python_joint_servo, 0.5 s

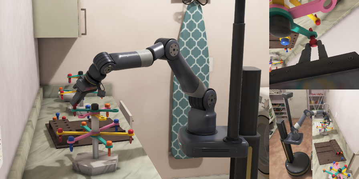R joints -39 49 42 -38 74 75, 649 307 285, 57 -30 -76, 49 87 3, 21. Torso joints 594. Base. Camera 400 1821 633, 0 -98 -19, -100 0 0
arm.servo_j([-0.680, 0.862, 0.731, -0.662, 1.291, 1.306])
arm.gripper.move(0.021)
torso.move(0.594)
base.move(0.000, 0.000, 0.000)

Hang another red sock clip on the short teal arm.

arm.servo_j([-0.681, 0.867, 0.761, -0.669, 1.264, 1.331])
arm.gripper.move(0.000)
